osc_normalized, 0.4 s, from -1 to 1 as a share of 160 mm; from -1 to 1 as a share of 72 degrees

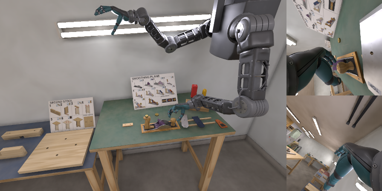R 720 126 699, 75 35 -57, 52 24 82, 96, tips 15 -12 123, 21 106 124, 4 106 125, -13 107 122. L 322 127 76, 53 64 -56, -80 60 -6, 53, tips 15 -13 124, 24 -81 125, 6 -81 125, -10 -40 66. Base. Camera 436 903 680, 11 -87 -47, -99 -10 -5

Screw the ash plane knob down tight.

[0.000, 0.000, 0.000, 0.000, 0.000, 0.000, -1.00, 0.000, 0.000, 0.000, 0.000, 0.000, 0.000, 0.000, 0.000, 0.000, 0.000, 0.000, 0.000, 0.001, -0.005, 0.190, 0.000, 0.000, 0.000, -0.12, 0.000, 0.000, 0.000, 0.000, 0.000, 0.000, 0.000, 0.000, 0.000, 0.000, 0.000, 0.000, 0.000, 0.000, 0.000]
